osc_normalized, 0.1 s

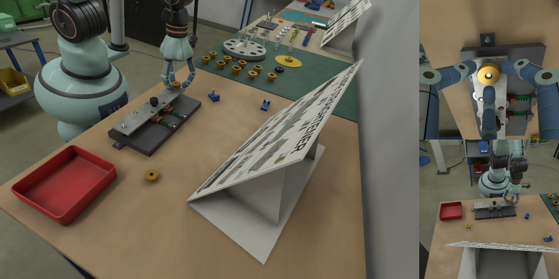R 302 37 68, -1 0 -100, 83 -56 0, 37, tips 0 -27 147, 22 14 146, -23 13 146. Base. Camera 650 -495 423, -26 68 -68, 88 45 12

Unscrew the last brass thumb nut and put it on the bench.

[0.000, 0.000, 0.000, 0.000, 0.000, 0.000, 0.55, 0.000, 0.030, 0.000, -0.020, -0.019, 0.000, 0.023, -0.012, 0.001, 0.000, 0.000, 0.000]
